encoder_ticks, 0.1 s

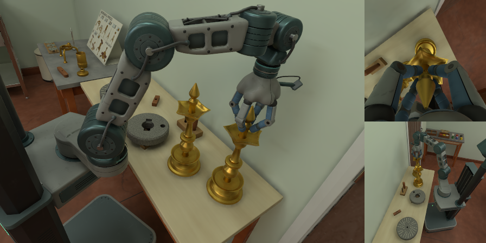R joints 95 -46 18 73 -20 89 159, 324 -447 312, 0 1 -100, -99 13 0, 24, tips 0 -20 157, 21 0 157, 0 23 157, -21 0 157. Torso joints 572. Base. Camera -230 -562 698, 68 41 -61, 58 -81 10
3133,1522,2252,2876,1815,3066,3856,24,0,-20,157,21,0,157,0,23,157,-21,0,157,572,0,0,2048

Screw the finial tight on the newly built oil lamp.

3123,1502,2238,2894,1995,3060,4020,9,0,-8,151,3,0,147,0,3,147,-2,0,148,571,0,0,2048
